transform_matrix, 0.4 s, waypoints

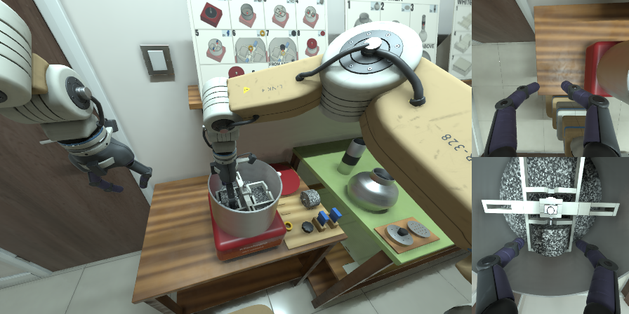R 427 -73 216, 0 -1 -100, -100 -2 0, 87, tips 0 -52 146, 0 51 147. L 421 164 325, 24 2 -97, 3 -100 -2, 35, tips 0 26 146, 0 -26 147. Base. Head -14 38. Camera 112 -20 614, 76 -19 -62, -24 -97 0
right matrix: 0.024 -1.000 0.002 0.427 -1.000 -0.024 -0.015 -0.073 0.015 -0.002 -1.000 0.216; gripper: 0.087; thumb: 0.000 -0.052 0.146; index: 0.000 0.051 0.147
left matrix: 0.971 0.026 0.238 0.421 0.021 -1.000 0.022 0.164 0.239 -0.017 -0.971 0.325; gripper: 0.035; thumb: 0.000 0.026 0.146; index: 0.000 -0.026 0.147
base: 0.000 0.000 0.000
head: -0.245 0.663

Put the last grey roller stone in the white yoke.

right matrix: 0.025 -1.000 0.001 0.428 -1.000 -0.025 -0.015 -0.102 0.015 -0.001 -1.000 0.290; gripper: 0.088
left matrix: 0.971 0.026 0.239 0.420 0.021 -1.000 0.023 0.164 0.239 -0.018 -0.971 0.325; gripper: 0.036
head: -0.244 0.663
